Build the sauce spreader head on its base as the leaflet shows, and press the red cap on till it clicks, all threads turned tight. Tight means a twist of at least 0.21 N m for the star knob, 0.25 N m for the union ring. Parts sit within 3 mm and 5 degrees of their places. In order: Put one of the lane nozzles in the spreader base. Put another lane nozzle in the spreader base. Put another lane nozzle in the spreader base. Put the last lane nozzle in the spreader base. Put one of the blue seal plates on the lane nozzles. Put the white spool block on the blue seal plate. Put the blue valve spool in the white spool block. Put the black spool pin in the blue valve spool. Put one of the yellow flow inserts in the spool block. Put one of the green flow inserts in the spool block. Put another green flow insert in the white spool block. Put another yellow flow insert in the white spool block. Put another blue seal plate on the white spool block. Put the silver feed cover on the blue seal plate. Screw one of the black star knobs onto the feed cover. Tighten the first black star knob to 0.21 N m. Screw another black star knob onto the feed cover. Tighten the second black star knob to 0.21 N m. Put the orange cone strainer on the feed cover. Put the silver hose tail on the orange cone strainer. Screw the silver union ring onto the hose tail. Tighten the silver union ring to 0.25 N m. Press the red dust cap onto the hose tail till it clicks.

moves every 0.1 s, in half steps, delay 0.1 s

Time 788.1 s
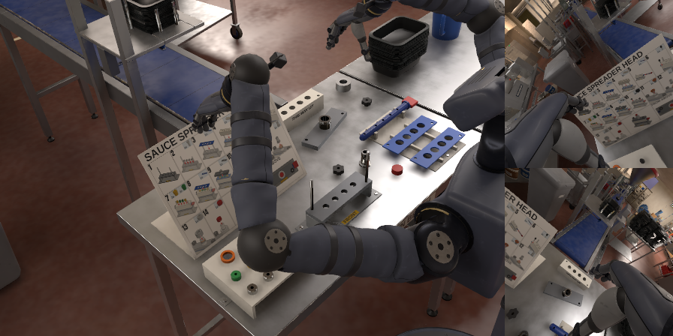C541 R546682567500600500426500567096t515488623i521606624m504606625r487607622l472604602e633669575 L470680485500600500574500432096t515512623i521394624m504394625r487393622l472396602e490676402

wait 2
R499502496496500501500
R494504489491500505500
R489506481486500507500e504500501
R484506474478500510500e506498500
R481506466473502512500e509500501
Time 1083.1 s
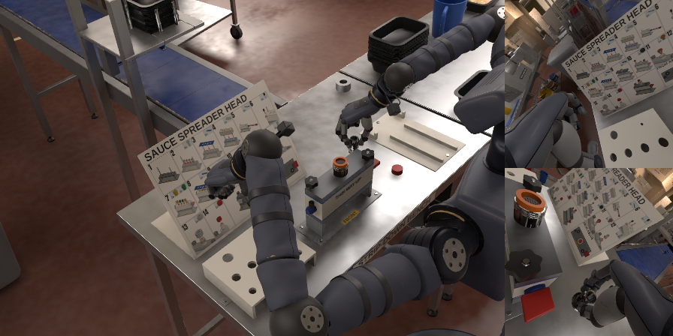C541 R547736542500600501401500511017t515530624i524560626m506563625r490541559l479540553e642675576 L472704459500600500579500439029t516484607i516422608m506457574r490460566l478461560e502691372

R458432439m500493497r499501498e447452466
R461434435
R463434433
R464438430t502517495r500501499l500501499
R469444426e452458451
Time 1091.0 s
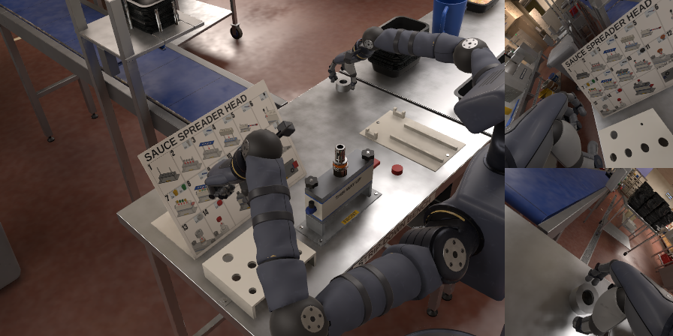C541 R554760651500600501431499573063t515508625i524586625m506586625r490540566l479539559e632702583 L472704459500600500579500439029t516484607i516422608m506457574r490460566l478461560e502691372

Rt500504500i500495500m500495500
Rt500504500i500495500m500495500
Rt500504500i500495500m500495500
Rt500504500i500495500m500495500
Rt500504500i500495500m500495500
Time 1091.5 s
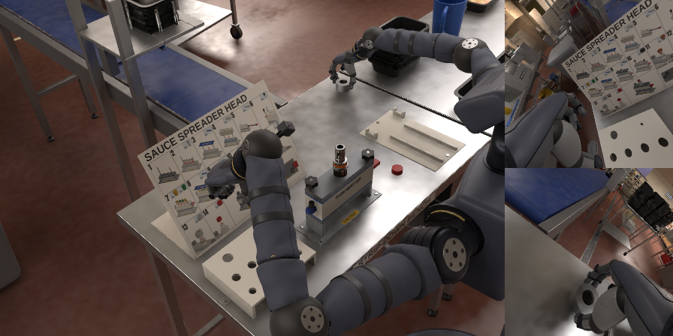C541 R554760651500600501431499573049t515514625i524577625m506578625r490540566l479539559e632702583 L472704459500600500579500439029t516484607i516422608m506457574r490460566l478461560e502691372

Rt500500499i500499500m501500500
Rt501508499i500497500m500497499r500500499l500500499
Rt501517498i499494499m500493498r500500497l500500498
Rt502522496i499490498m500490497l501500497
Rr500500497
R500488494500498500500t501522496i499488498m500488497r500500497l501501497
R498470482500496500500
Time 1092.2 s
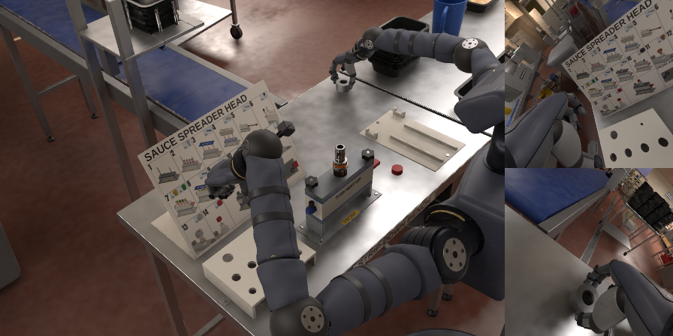C541 R554760651500600501431499573044t515517624i524575625m506576625r490540562l479539557e632702583 L472704459500600500579500439029t516484607i516422608m506457574r490460566l478461560e502691372

R494452462500490500500r500500497l500500498e525462497
R491440433500484500500r500501497l500500498e537456497
R489438412500480500500e545458496
R488444404500478500500
R488448404500478500500r500501498l500501498
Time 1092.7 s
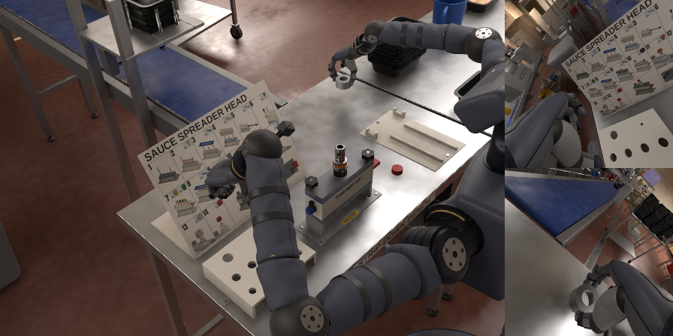C541 R552748638500600501424499565044t515516624i524574625m506576625r490540558l479540553e640693582 L472704459500600500579500439029t516484607i516422608m506457574r490460566l478461560e502691372

R488452402497478499500
R485452401497476499500
R485452401500476500500t502523495r499502499l500501499e516474492
R487452400500476500500e514472491
R487452400497476499500e508478493
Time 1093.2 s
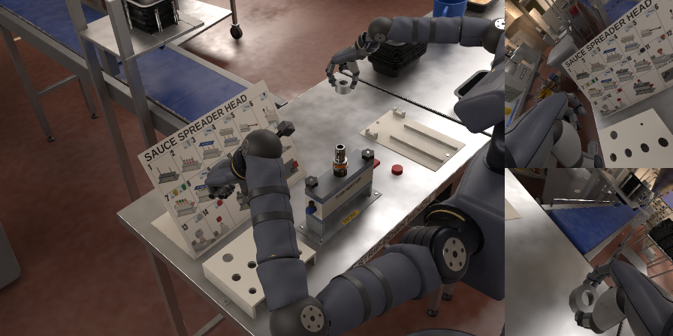C541 R549737615500600501413499549044t515516624i524574625m506576625r490541556l479541551e648686580 L472704459500600500579500439029t516484607i516422608m506457574r490460566l478461560e502691372

R487456400497476499500e502480493
R485456401498476501500e499478492
R487458400498476501500e495478491
R486456399500476500500e488476491
R486458399499476498500e484476491
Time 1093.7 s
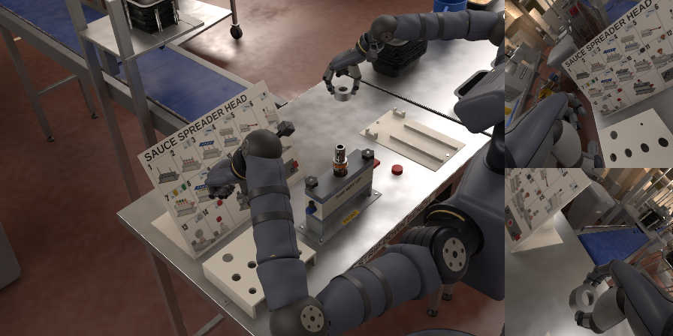C541 R545724585500600501404499526044t515516624i524575625m506576625r490543556l478542551e649680578 L472704459500600500579500439029t516484607i516422608m506457574r490460566l478461560e502691372

R487460400499476498500e479474490
R487462400500476500500e477474489
R486462399498476501500e474474488
R486462399498476501500e469474486
R486462399500476500500e466472483
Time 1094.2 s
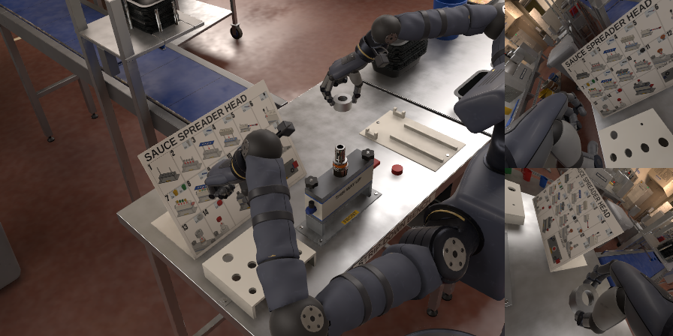C541 R541714558500600501400500504044t515516624i524575625m506576625r490543556l478542551e643673575 L472704459500600500579500439029t516484607i516422608m506457574r490460566l478461560e502691372

R486464397500476500500e462472482
R486466397498476501500e459472481
R488468398498476501500e456472478
R488472398500474500500e452474475
R486476397500474500500e449476472
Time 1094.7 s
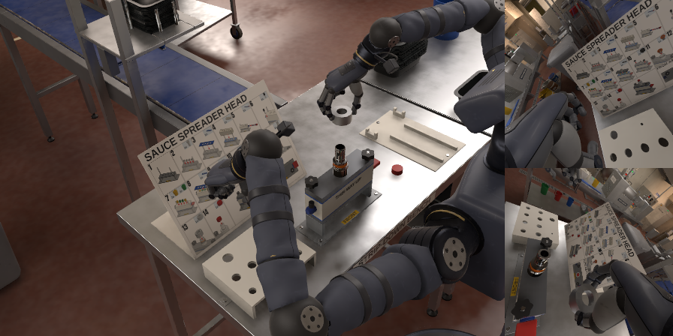C541 R537705530500600501402500482044t515516624i524575625m506576625r490543556l478542551e633665570 L472704459500600500579500439029t516484607i516422608m506457574r490460566l478461560e502691372

R485480395497476499500e446478469
R488492409498480501500
R492508437500484500500
R498514465500490500500
R499510485
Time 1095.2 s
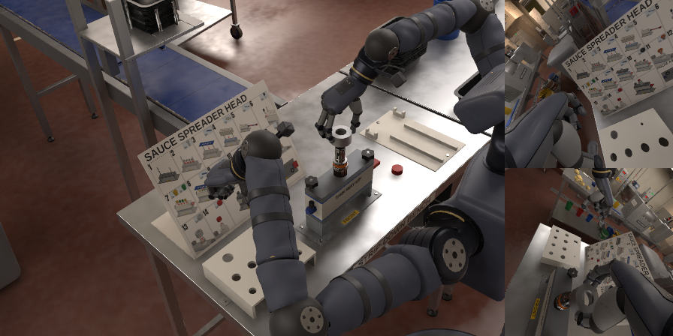C541 R534702506500600501407501462044t515516624i524575625m506576625r490543556l478542551e620661563 L472704459500600500579500439029t516484607i516422608m506457574r490460566l478461560e502691372

R501502496
R501500497
hold
hold
hold
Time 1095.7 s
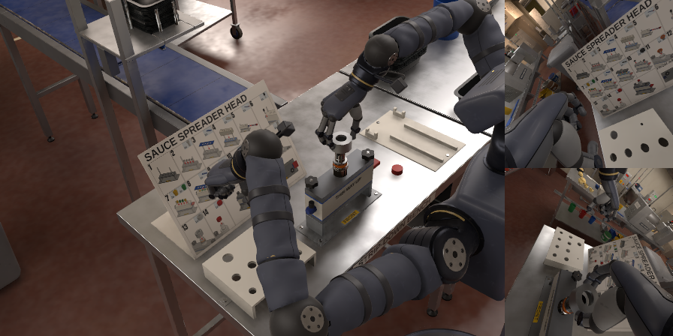C541 R534703503500600501408500461044t515516624i524575625m506576625r490543556l478542551e619661563 L472704459500600500579500439029t516484607i516422608m506457574r490460566l478461560e502691372

R499504503497500499500
R499512503
R499518503
R501518502
R502516499
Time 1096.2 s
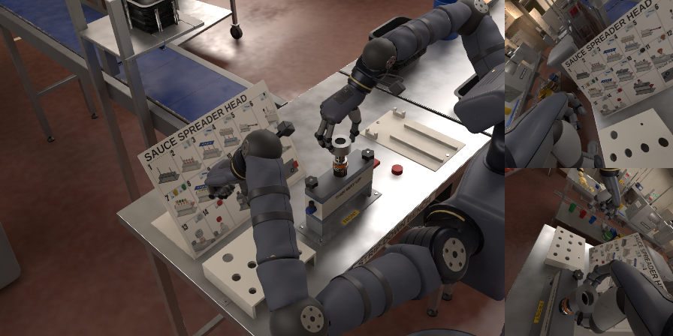C541 R533706504501600500408500461044t515516624i524575625m506576625r490543556l478542551e618662564 L472704459500600500579500439029t516484607i516422608m506457574r490460566l478461560e502691372

R502514499
R500512500
R500510500
R500514500e500500500
R502516499
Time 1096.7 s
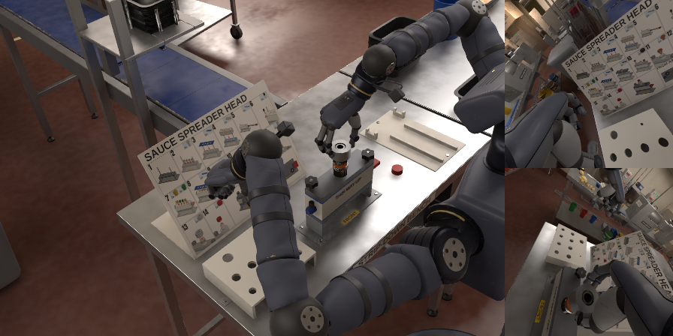C541 R533710504501600500408500461044t515516624i524575625m506576625r490543556l478542551e618664565 L472704459500600500579500439029t516484607i516422608m506457574r490460566l478461560e502691372

R502518499
R500520500
R500518500
R502516499
R502514499
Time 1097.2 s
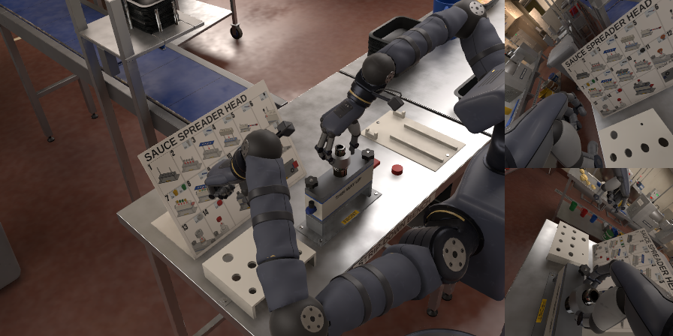C541 R533716504501600500408500461044t515516624i524575625m506576625r490543556l478542551e617665565 L472704459500600500579500439029t516484607i516422608m506457574r490460566l478461560e502691372

R501510502
R500506500
R500506500
hold
hold
R500506500499526498500e507468478
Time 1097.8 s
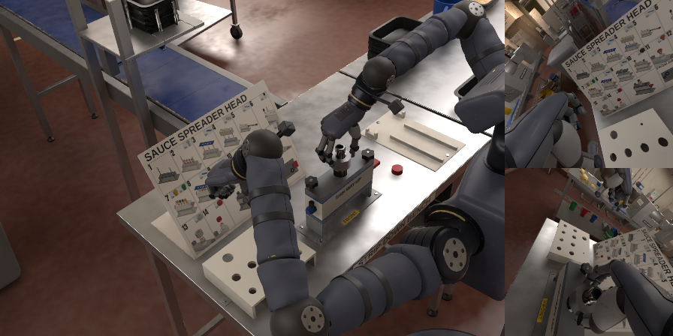C541 R534717504500600499408500461044t515516624i524574625m506575625r490543556l478542551e617665566 L472704459500600500579500439029t516484607i516422608m506457574r490460566l478461560e502691372

R500506500499554498500
R500506500501576497500
R500506500502590499500e497416411
R501506502500602500500
R501506502500610500500
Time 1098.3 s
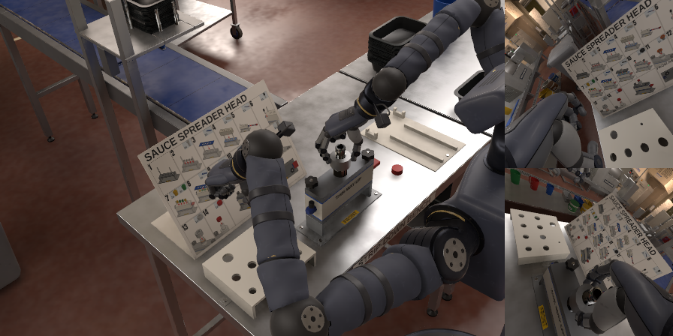C541 R534718504500600499402500520044t515516624i524574625m506576625r490543556l478542551e618651553 L472704459500600500579500439029t516484607i516422608m506457574r490460566l478461560e502691372

R501506504501616497500e449460395
R501504504501618497500e431488415
R503504501502618499500e414520446
R503506501500616500500e400554481
R503504501499616498500e393580505
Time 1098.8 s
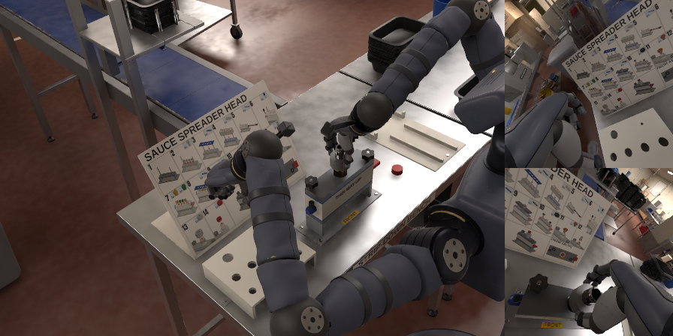C541 R534718504498600499469500595044t515516624i524574625m507576625r490543556l478542551e604643530 L472704459500600500579500439029t516484607i516422608m506457574r490460566l478461560e502691372

R504504501499616498500e410572492
R504504501501604497500e435556485
R504504501501584497500
R504504501499552498500
R504504499500522500500
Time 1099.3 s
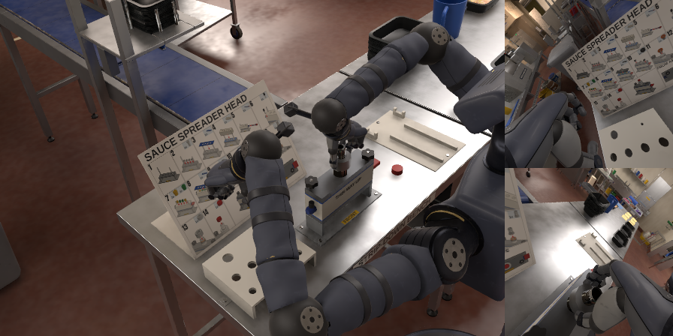C541 R534718505499600500556501583044t515516624i524574625m507575625r490543556l478542551e585659528 L472704459500600500579500439029t516484607i516422608m506457574r490460566l478461560e502691372

R502504499500506500500
hold
Rt501522496i499490498m499490498
Rt500511498i499495499m500495499
Rt500499500i499500500m501500500
Rt500498500i500502500m500502500
R502504499t500498500i500503500m500503500
R502502499500484500500t500497500i500504500m500504500
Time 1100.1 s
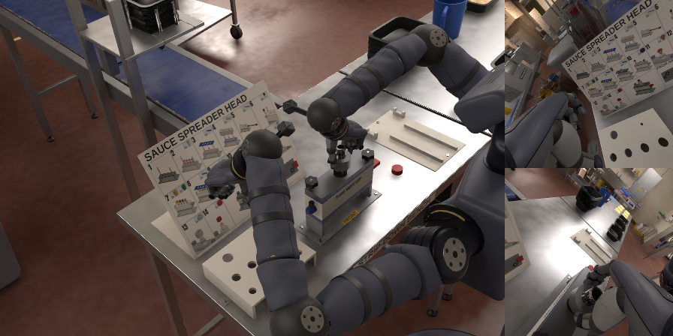C541 R534718505499600500560500580047t516514624i524576625m507577625r490543556l478542551e584659527 L472704459500600500579500439029t516484607i516422608m506457574r490460566l478461560e502691372

R500500500500460500500t500495500i500507500m500505500r500498502l500499502
R501500502500432500500t500497500m500504500r500499504l500499503e525484521
R501500502500408500500r500497505l501498506
R500498500500396500500r500499506l500500504
R500498500500392500500l500500502
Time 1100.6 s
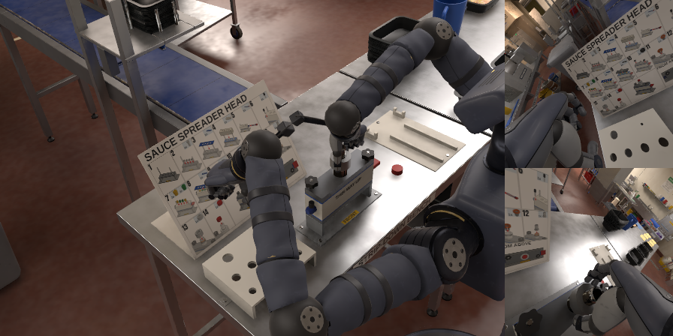C541 R534718505499600500517501599058t516510624i524583625m507582625r490541560l478540554e589657532 L472704459500600500579500439029t516484607i516422608m506457574r490460566l478461560e502691372

R500500500500390500500r500501503l500500502e548508574
R500500500500390500500r500500502
R501500497500390500500m500501500r500500502
R501500497500392500500t499501500l501500501e551550588
R500502500500392500500r500500501l501500501
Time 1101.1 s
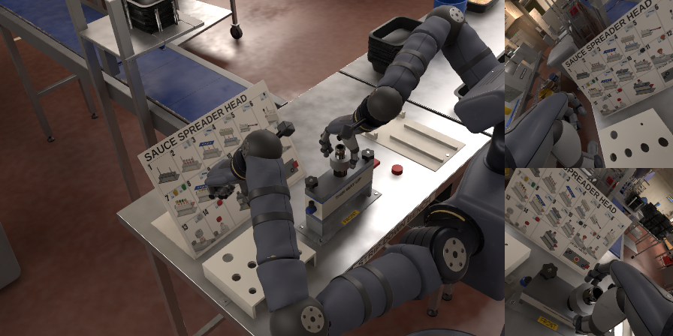C541 R534718504500600499424501565059t516510624i524583625m507583625r490540565l478540558e601662553 L472704459500600500579500439029t516484607i516422608m506457574r490460566l478461560e502691372

R500502500500390500500
R500502500500394500500l500499501e532578563
R501500502497398499500
R500500500497400499500
R500500500497400499500
